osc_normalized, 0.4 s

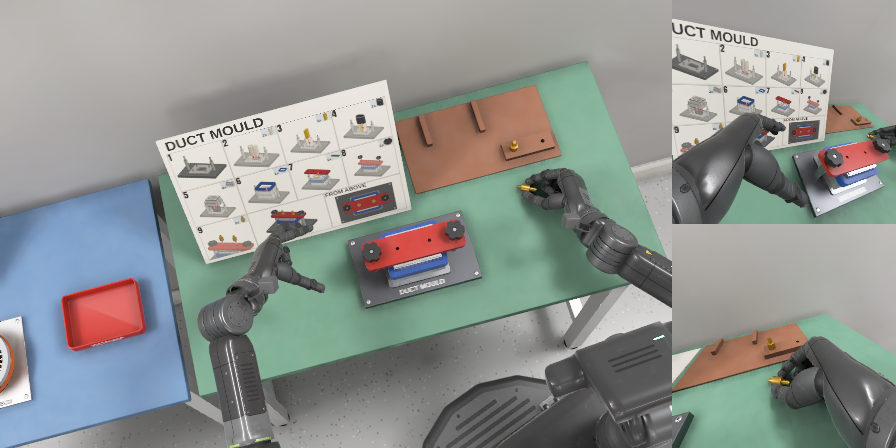R 439 -276 14, 66 41 -63, 63 -76 16, 4, tips 17 32 125, 16 59 127, 6 43 74, -10 40 66, -21 39 60. L 529 164 142, -25 -70 -67, -94 34 0, 96, tips 15 11 123, 24 -102 125, 6 -105 125, -10 -40 66, -21 -39 59. Base. Camera 27 275 1641, 33 -11 -94, -56 -82 -10

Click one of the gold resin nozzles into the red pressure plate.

[0.000, 0.000, 0.000, 0.000, 0.000, 0.000, 1.00, 0.012, 0.111, -0.043, 0.022, -0.109, -0.057, 0.000, 0.000, -0.019, 0.000, 0.000, -0.019, 0.001, 0.000, -0.019, 0.000, 0.000, 0.000, 0.000, 0.000, 0.000, -0.99, 0.000, 0.000, 0.000, 0.000, 0.000, 0.000, 0.000, 0.000, 0.000, 0.000, 0.000, 0.000, 0.000, 0.000, 0.000, 0.000, 0.000, 0.000]
